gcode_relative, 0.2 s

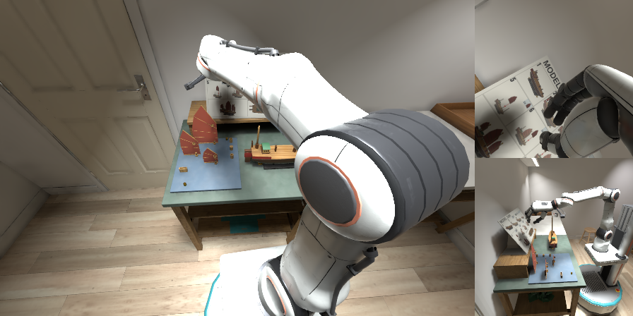R 741 82 355, 50 -37 -79, 87 18 46, 22, tips 22 45 176, 33 89 178, 9 88 177, -14 57 93, -30 55 84. Base. Head -8 47. Camera 20 146 648, 67 -10 -73, -14 -99 0

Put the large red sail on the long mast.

G91 G1 X5.3 Y26.5 Z-10.1 A5.0 B4.2 C-2.8 S24.5
